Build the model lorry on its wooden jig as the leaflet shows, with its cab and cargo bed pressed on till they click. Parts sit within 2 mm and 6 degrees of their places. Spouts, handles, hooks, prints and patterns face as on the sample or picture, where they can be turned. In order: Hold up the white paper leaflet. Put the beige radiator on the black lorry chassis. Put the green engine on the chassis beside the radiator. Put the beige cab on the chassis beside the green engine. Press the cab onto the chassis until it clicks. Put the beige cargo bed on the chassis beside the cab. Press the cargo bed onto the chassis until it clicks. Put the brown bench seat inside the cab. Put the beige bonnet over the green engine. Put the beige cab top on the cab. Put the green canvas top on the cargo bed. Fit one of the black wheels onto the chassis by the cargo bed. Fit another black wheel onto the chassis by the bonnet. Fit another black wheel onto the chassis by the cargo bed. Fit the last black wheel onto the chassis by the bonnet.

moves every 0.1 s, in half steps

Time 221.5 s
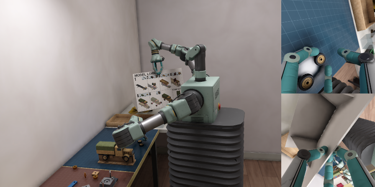C513 R528574751508597475530474408000t500492646i505505646m495505646e585539737 L486664644502569572502428569047t500532647i528484647m473484646e475614533

L502516497
L502512497
hold
hold
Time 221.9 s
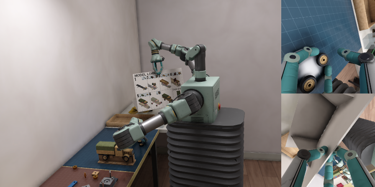C513 R528574751508597475530474408000t500492646i505505646m495505646e585539737 L487666644502569572502428569047t500532647i527485647m473484646e476616533

hold
L501500498t500492500i493504500m507504500
Lt500498499i497501499m503501499
Lt500494498i492504497m508504497
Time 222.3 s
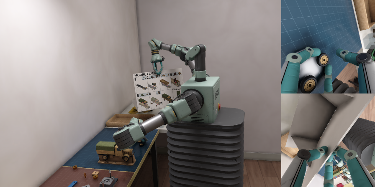C513 R528574751508597475530474408000t500492646i505505646m495505646e585539737 L487666644502569572502428569038t500527646i524487647m476487646e476616533

Lt500491497i488507495m512507495
Lt500488497i486508495m514508495
Lt500492498
L502498497m512503496
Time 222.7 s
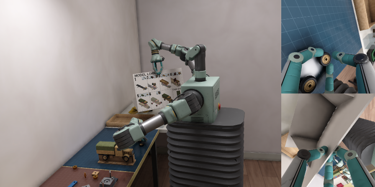C513 R528574751508597475530474408000t500492646i505505646m495505646e585539737 L487666644502569572502428569026t500517643i522492645m478492645e476616533

L502496497
L501484496494500501500
L497470490488500503500
L483456480470502507500
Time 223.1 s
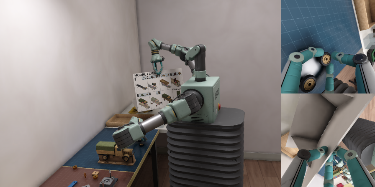C513 R528573751508597475530474408000t500492646i505505646m495505646e585539737 L486665644501571570502430571025t500516643i522493645m478493645e475614533

L469452462449504511500e460386550
L449454444431506515500e458358566
L433458429417506517500e463344582
L423466419410506517500
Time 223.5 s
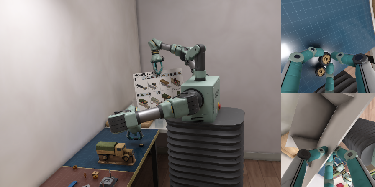C513 R528573751508597475530474408000t500492646i505505646m495505646e585539737 L479659637497589545508456589025t500516643i522493645m478493645e469595542

L416470412405508516500
L413478409404508515500
L410484407404508515500
L410492407403508512500
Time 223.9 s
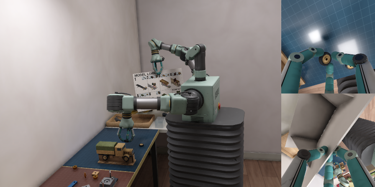C513 R528574751508597475530474408000t500492646i505505646m495505646e585539738 L466657622490599496514506599025t500516643i522493645m478493645e467575557

L411500408404508511500
L418508413410506510500
L423514419416506509500e520512630
L436520432426506509500e517540613
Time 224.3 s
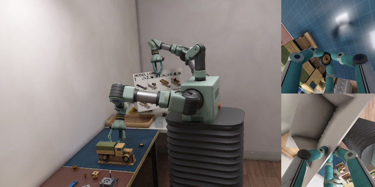C513 R528574751508597475530474408000t500492646i505505646m495505646e585539737 L452657607484585450516553583025t500516643i522493645m478493645e470569577

L452526444438504506500e513562592
L469528459456504505500e508560559
L483528470473502502500e504550531
L493520480e501536518
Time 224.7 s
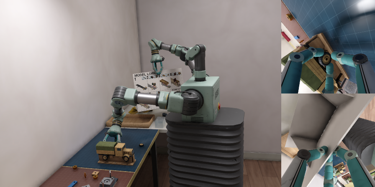C513 R528574751508597475530474408000t500492646i505505646m495505646e585539737 L445661599481567428516574565025t500516643i522493645m478493645e471577588

Le500524507
hold
hold
hold
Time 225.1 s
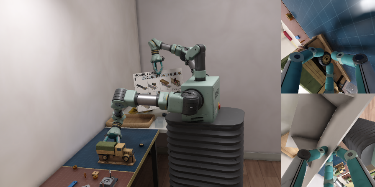C513 R529573751508597475530474408000t500492646i505505646m495505646e585539737 L445663598481565427516576563025t500516643i522493645m478493645e471579588

hold
hold
hold
hold
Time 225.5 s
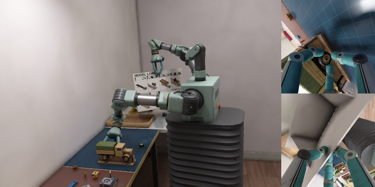C513 R528574751508597475530474408000t500492646i505505646m495505646e585539737 L445663598481565427516576563025t500516643i522493645m478493645e471579588

hold
hold
hold
hold
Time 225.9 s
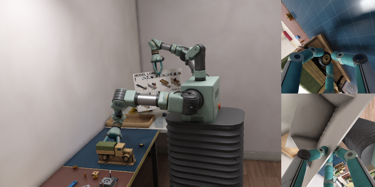C513 R528574751508597475530474408000t500492646i505505646m495505646e585539737 L445663598481565427516576563025t500516643i522493645m478493645e471579588

hold
hold
hold
hold
hold
